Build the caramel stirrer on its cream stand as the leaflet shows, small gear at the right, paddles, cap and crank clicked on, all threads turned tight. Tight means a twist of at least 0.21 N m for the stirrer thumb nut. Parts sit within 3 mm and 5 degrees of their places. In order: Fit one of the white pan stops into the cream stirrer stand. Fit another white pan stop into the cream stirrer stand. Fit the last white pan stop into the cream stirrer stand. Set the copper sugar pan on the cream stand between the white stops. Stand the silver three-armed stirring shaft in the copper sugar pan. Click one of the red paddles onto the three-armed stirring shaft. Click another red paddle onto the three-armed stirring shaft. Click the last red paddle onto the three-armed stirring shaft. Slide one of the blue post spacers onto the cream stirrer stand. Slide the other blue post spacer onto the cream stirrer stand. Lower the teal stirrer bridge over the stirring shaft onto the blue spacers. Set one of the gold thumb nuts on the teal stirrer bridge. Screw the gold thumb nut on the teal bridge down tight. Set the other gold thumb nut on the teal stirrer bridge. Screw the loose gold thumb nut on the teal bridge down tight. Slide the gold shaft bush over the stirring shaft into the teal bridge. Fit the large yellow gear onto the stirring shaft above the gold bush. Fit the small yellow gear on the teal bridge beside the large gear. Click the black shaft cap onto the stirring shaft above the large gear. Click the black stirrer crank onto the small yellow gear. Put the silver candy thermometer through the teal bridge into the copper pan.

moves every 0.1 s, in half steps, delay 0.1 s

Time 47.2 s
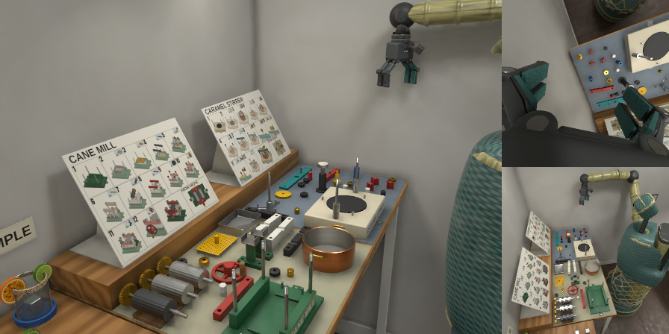C520 R630561626500600500410500457112e734503566

hold
B500500502
B500500506
B500500512
B500500518
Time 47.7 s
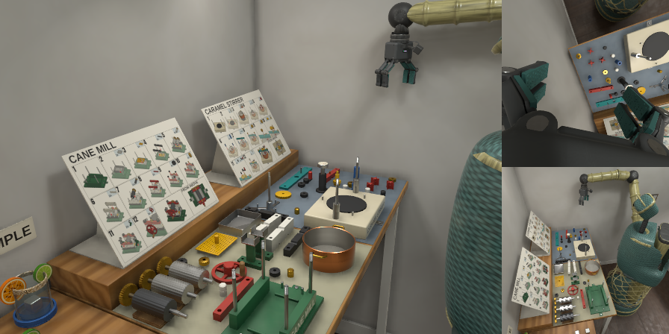C520 R627561626500600500411500455112e732503567

B500500524
R497500499 B500500529
B500500535
R497500499 B500500541
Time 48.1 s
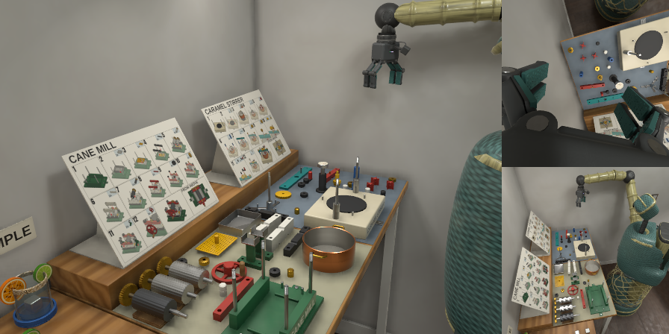C520 R612561622500600500415500447112e721503573

B500500546
B500500550
B500500555
R498498496 B500500560
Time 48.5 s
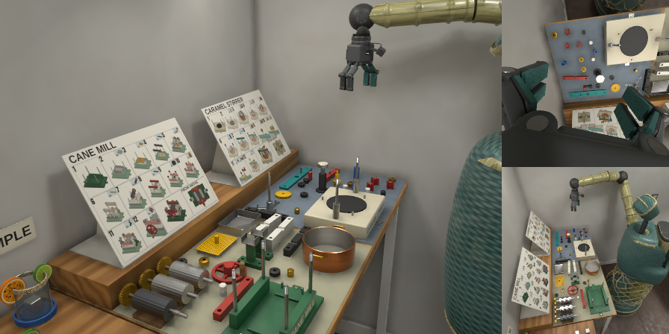C520 R586561613500600500424500435112e702503581

R496500497 B500500564
B500500568
B500500571
R499498498 B500500574
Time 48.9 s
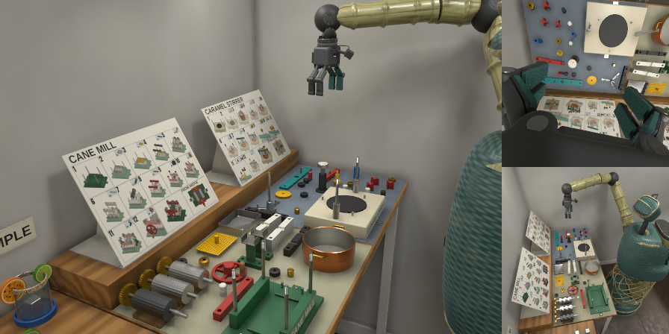C520 R555561594500600500439500421112e675503587

B500500577
B500500580
B500500582
B500500583
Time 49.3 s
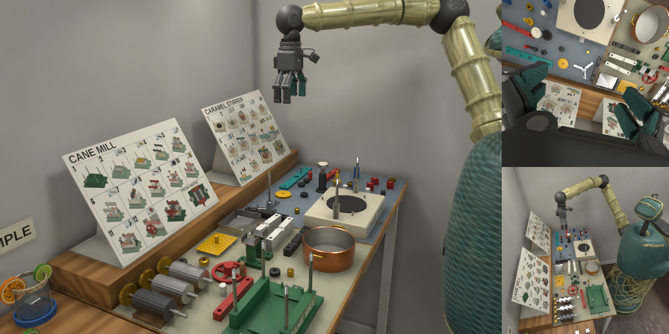C520 R527561569500600500457500410112e650503587

B500500583
B500500584
B500500585
B500500585
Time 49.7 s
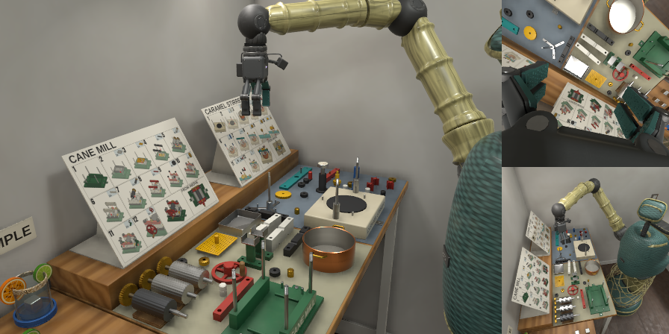C520 R499561526500600500484500401112e608503577

R501500497 B500500585
B500500584
B500500582
B500500580
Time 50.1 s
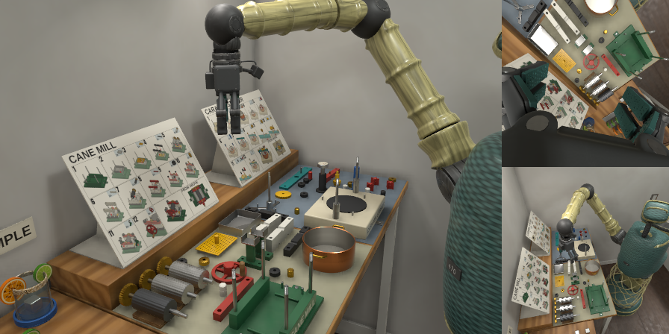C520 R486561483500600500510500400112e578503560

B500500578
B500500576
B500500573
B500500569
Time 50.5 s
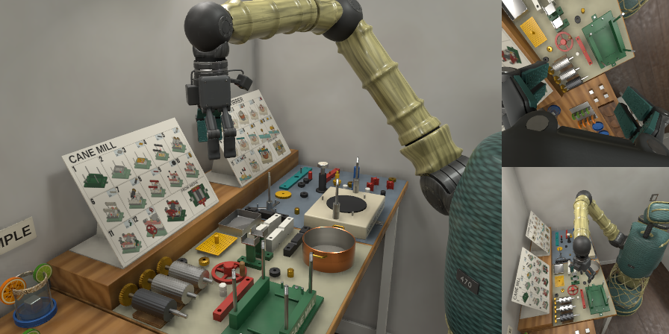C520 R483561442500600500532500405112e555503538

B500500565
R501498502 B500500562
B500500558
B500500552
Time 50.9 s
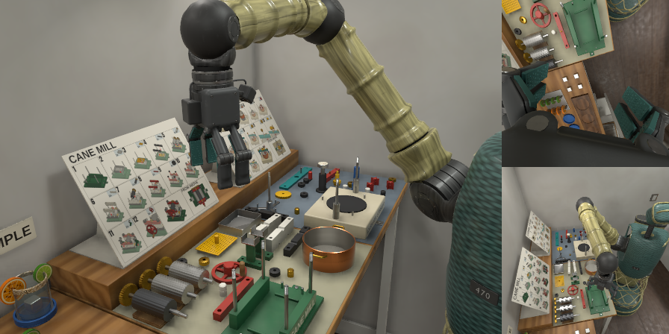C520 R488561408500600500550500413112e541503517

R501500502 B500500547
B500500543
B500500538
B500500532
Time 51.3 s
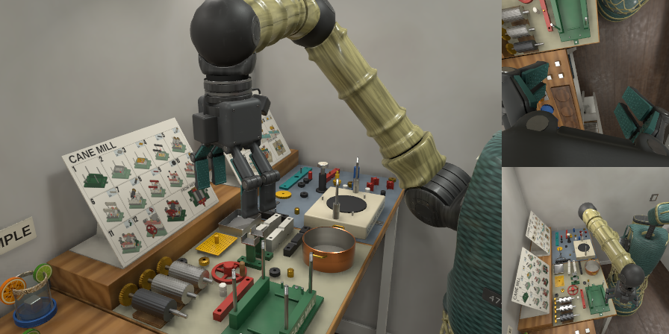C520 R496561386500600500561500421112e534503500

B500500526
B500500520
R499500503 B500500514
B500500508
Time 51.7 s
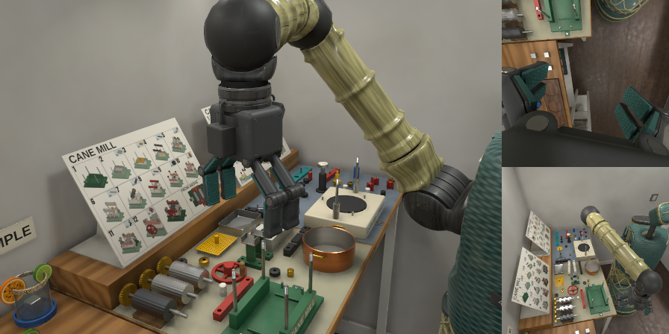C520 R500561376500600500566500425112e531503492

B502500503
B508500501
B520500500
B532500500
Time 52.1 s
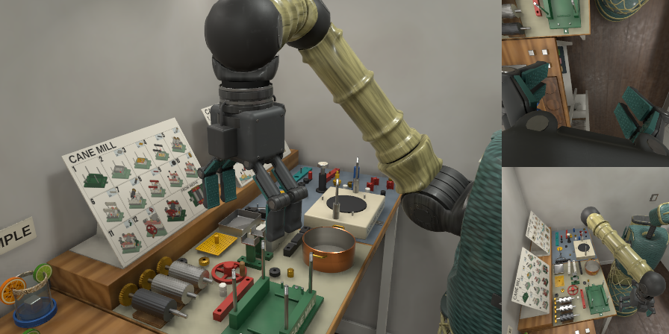C520 R498560373499600500566500425112e527503489

B543500500
B552500500
B558500500
R499500498 B562500501
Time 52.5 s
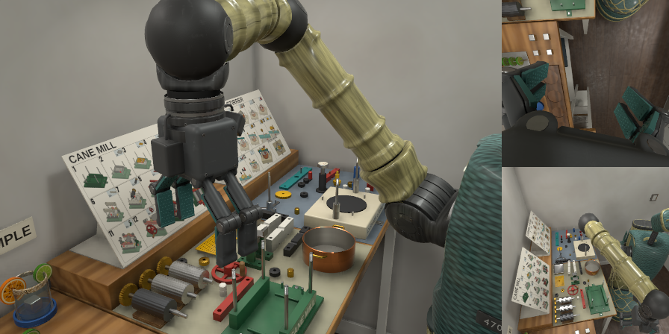C520 R481561358499600500566500425112e511503475

B563500501
B562500501
B557500501
B550500501
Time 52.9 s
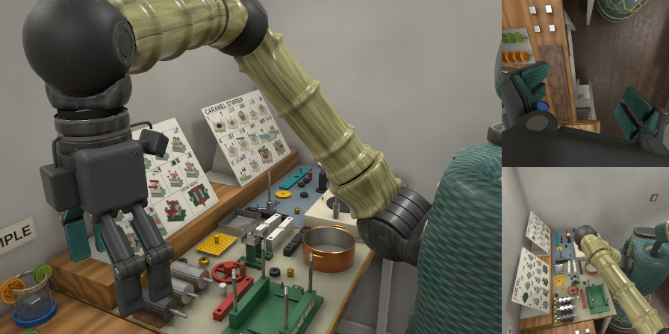C520 R463561342500600500566500425112e495503461

B541500501
B530500501
B518500500
hold
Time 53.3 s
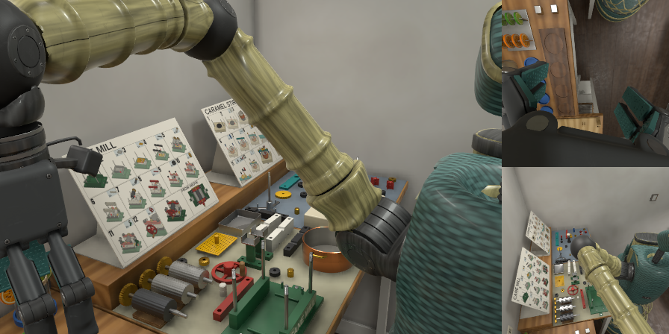C520 R451561331500600500567500425112e481503447

B501500496
B499500489
B499500482
B500500476
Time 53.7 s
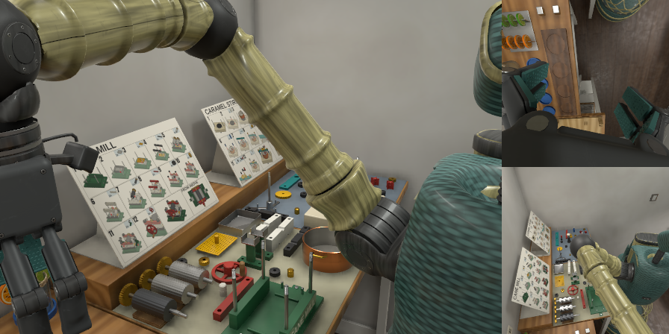C520 R449561335500600500564500424112e482503451

B500500470
R501500502 B499500464
B499500459
B500500454
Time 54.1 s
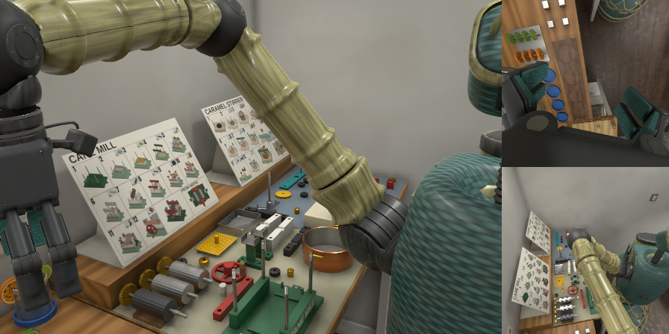C520 R443561350500600500557500418112e485503461

R500498500 B500500448
B500500443
R501498502 B500500438
B500500434
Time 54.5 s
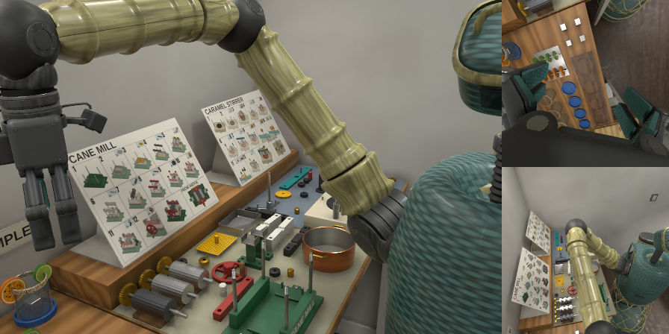C520 R435561383500600500541500409112e498503485

B500500431
R502500499 B500500427
B500500424
B500500422
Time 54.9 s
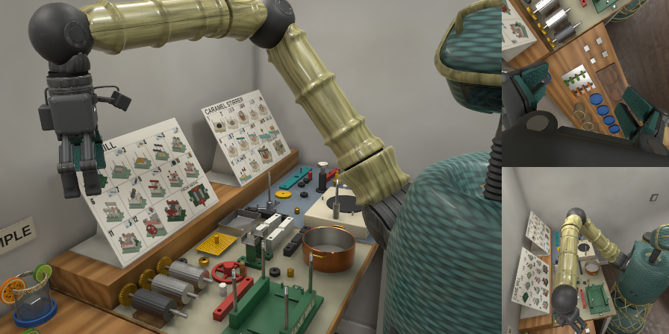C520 R434561417500600500523500403112e512503502

B500500419
B500500417
R503498501 B500500416
B500500416
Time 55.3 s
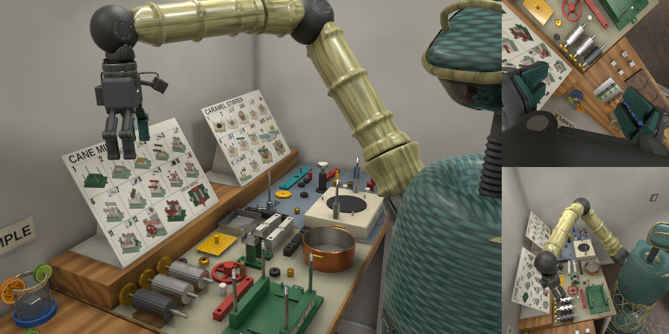C520 R441561460500600500498500400112e538503523

B500500416
B500500416
B500500416
B500500417
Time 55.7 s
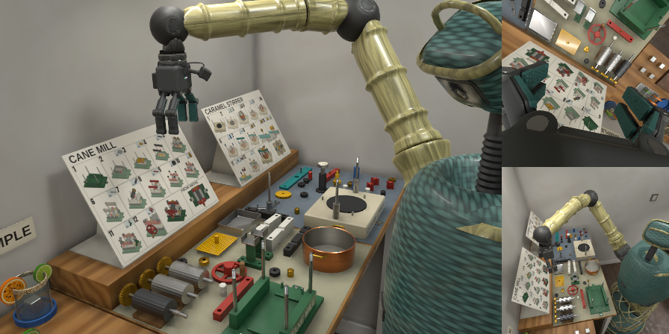C520 R463561506500600500470500405112e578503541

B500500419
B500500421
B500500423
R499500498 B500500426
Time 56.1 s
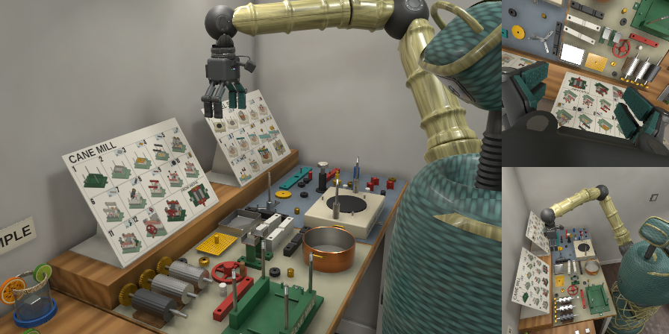C520 R487561535500600500450500413112e603503544

B500500431
B500500434
B500500438
R499498498 B500500443
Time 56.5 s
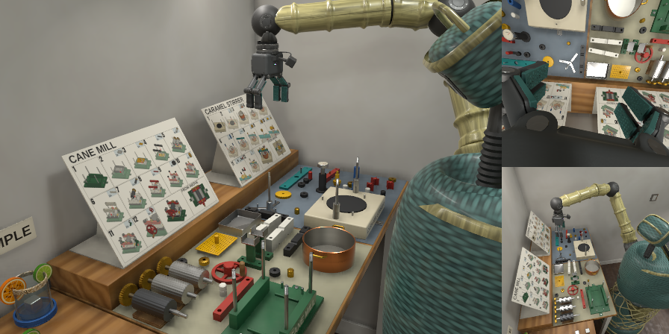C520 R520561560500600500432500427112e639503541

B500500448
R496500497 B500500453
B500500458
B500500464
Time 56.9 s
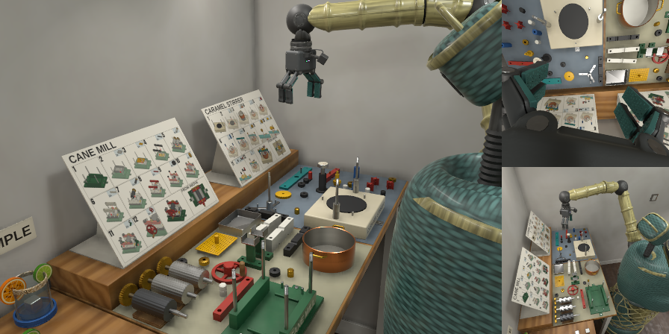C520 R540561571500600500423500437112e654503537

B500500470
B500500476
R496500497 B500500482
R495500498 B500500488
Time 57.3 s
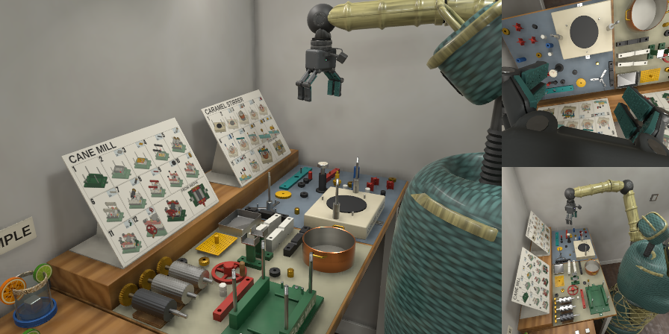C520 R555561576500600500417500444112e666503533

hold
hold
hold
hold
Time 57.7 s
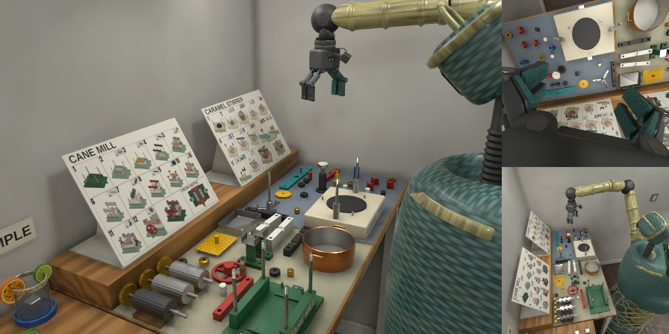C520 R557561577500600500417500445112e668503531

R502476499500498500460
R502450499500496500460
R508426498500492500460
R519416497500488500460e509494488
